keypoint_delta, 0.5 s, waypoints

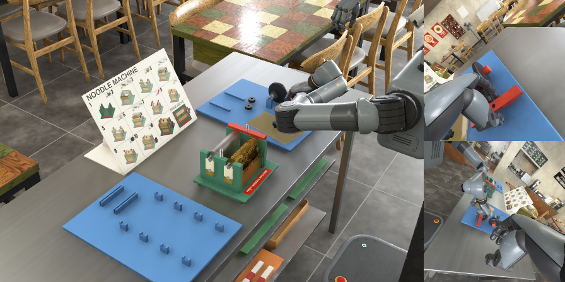R 534 894 2004, 1 100 1, -82 1 -57, 31, tips 17 23 123, 26 70 125, 6 70 125, -15 70 121. L 346 1139 1796, 0 100 -1, 81 -1 -59, 34, tips 17 -22 124, 26 -72 124, 6 -72 124, -15 -72 121. Base. Camera 1172, 0 59 81, 100 0 0

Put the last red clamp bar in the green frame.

R500500500t500500500i500500500m500500500r500500500 L500500500477500517523499483t501483497i499510499m500507499r501509500 B500500500
